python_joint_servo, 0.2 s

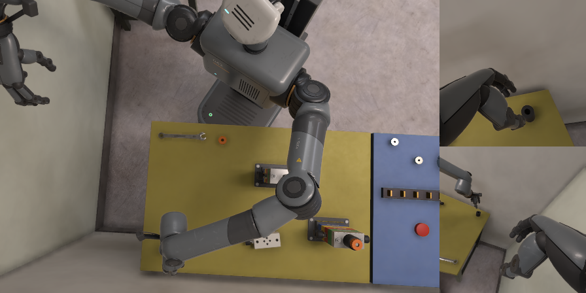R joints 66 94 -6 99 115 -104 23, 449 -334 472, -6 16 -99, 94 33 0, 61, tips 17 8 124, 27 85 125, 6 86 124, -13 40 66. L joints 113 46 -114 72 -94 58 -75, 715 115 144, 22 -23 -95, -70 -72 1, 54, tips 17 -12 124, 27 -82 125, 6 -82 125, -13 -40 66. Torso joints 545. Base. Camera 396 117 1126, -7 -5 -100, -56 83 0
right.servo_j([1.156, 1.636, -0.108, 1.735, 1.999, -1.807, 0.408])
right.gripper.move(0.061)
right.move_thumb(0.017, 0.008, 0.124)
right.move_index(0.027, 0.085, 0.125)
right.move_middle(0.006, 0.086, 0.124)
right.move_ring(-0.013, 0.040, 0.066)
left.servo_j([1.969, 0.811, -1.991, 1.265, -1.639, 1.008, -1.315])
left.gripper.move(0.054)
left.move_thumb(0.017, -0.012, 0.124)
left.move_index(0.027, -0.082, 0.125)
left.move_middle(0.006, -0.082, 0.125)
left.move_ring(-0.013, -0.040, 0.066)
torso.move(0.545)
base.move(0.000, 0.000, 0.000)

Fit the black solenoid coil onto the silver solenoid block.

right.servo_j([1.155, 1.638, -0.107, 1.735, 2.001, -1.806, 0.409])
right.gripper.move(0.060)
right.move_thumb(0.017, 0.009, 0.124)
right.move_index(0.027, 0.086, 0.125)
left.servo_j([1.900, 0.686, -2.011, 1.151, -1.685, 1.018, -1.126])
left.move_thumb(0.017, -0.011, 0.124)
left.move_index(0.027, -0.081, 0.125)
